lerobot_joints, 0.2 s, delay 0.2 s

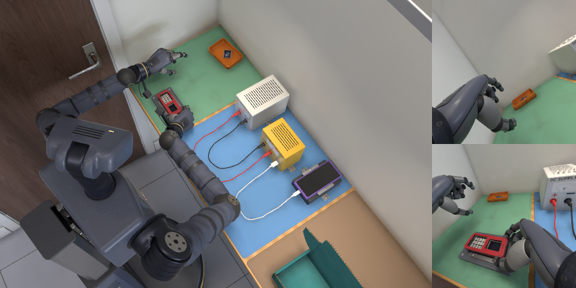R joints 47 -2 -88 88 -2 -62 127, 460 251 890, 11 71 -69, 99 -17 -2, 29, tips 15 17 124, 15 76 125, 6 45 63, -10 43 56, -22 41 51. L joints -5 46 0 104 39 -10 7, 584 369 966, 72 -12 -68, -67 11 -73, 47, tips 15 -4 123, 15 -89 124, 6 -43 74, -10 -40 66, -21 -39 59. Torso joints 743. Base. Camera 22 -471 2372, 28 32 -91, 74 -67 0
{"right_j1.pos": 47.3, "right_j2.pos": -2.3, "right_j3.pos": -88.0, "right_j4.pos": 87.9, "right_j5.pos": -2.2, "right_j6.pos": -62.0, "right_j7.pos": 127.4, "right_grip.pos": 30, "right_thumb_x.pos": 15.1, "right_thumb_y.pos": 16.8, "right_thumb_z.pos": 124.4, "right_index_x.pos": 15.3, "right_index_y.pos": 75.8, "right_index_z.pos": 125.4, "right_middle_x.pos": 6.4, "right_middle_y.pos": 45.0, "right_middle_z.pos": 62.9, "right_ring_x.pos": -10.3, "right_ring_y.pos": 42.8, "right_ring_z.pos": 56.2, "right_little_x.pos": -22.0, "right_little_y.pos": 41.5, "right_little_z.pos": 50.6, "left_j1.pos": -5.4, "left_j2.pos": 45.9, "left_j3.pos": -0.4, "left_j4.pos": 104.4, "left_j5.pos": 39.2, "left_j6.pos": -10.2, "left_j7.pos": 6.6, "left_grip.pos": 49, "left_thumb_x.pos": 15.2, "left_thumb_y.pos": -4.3, "left_thumb_z.pos": 123.3, "left_index_x.pos": 15.2, "left_index_y.pos": -89.0, "left_index_z.pos": 123.8, "left_middle_x.pos": 6.2, "left_middle_y.pos": -43.4, "left_middle_z.pos": 74.4, "left_ring_x.pos": -10.0, "left_ring_y.pos": -40.4, "left_ring_z.pos": 65.9, "left_little_x.pos": -21.0, "left_little_y.pos": -39.1, "left_little_z.pos": 59.3, "t1.pos": 743.1, "forward.pos": 0.0, "left.pos": 0.0, "turn_left.pos": 0.0}

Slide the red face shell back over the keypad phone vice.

{"right_j1.pos": 46.5, "right_j2.pos": -2.3, "right_j3.pos": -88.3, "right_j4.pos": 86.8, "right_j5.pos": -3.2, "right_j6.pos": -60.9, "right_j7.pos": 127.7, "right_grip.pos": 14, "right_thumb_x.pos": 16.4, "right_thumb_y.pos": 38.7, "right_thumb_z.pos": 119.6, "right_index_x.pos": 17.4, "right_index_y.pos": 53.5, "right_index_z.pos": 120.5, "right_middle_x.pos": 6.4, "right_middle_y.pos": 44.5, "right_middle_z.pos": 63.2, "right_ring_x.pos": -10.7, "right_ring_y.pos": 42.2, "right_ring_z.pos": 56.0, "right_little_x.pos": -21.4, "right_little_y.pos": 41.0, "right_little_z.pos": 50.9, "left_j1.pos": -5.4, "left_j2.pos": 45.9, "left_j3.pos": -0.5, "left_j4.pos": 104.4, "left_j5.pos": 39.2, "left_j6.pos": -10.2, "left_j7.pos": 6.6, "left_grip.pos": 49, "left_thumb_x.pos": 15.3, "left_thumb_y.pos": -4.2, "left_thumb_z.pos": 123.3, "left_index_x.pos": 15.2, "left_index_y.pos": -89.1, "left_index_z.pos": 123.8, "left_middle_x.pos": 6.2, "left_middle_y.pos": -43.4, "left_middle_z.pos": 74.2, "left_ring_x.pos": -10.1, "left_ring_y.pos": -40.4, "left_ring_z.pos": 65.9, "left_little_x.pos": -20.7, "left_little_y.pos": -39.1, "left_little_z.pos": 59.4, "t1.pos": 743.1, "forward.pos": 0.0, "left.pos": 0.0, "turn_left.pos": 0.0}
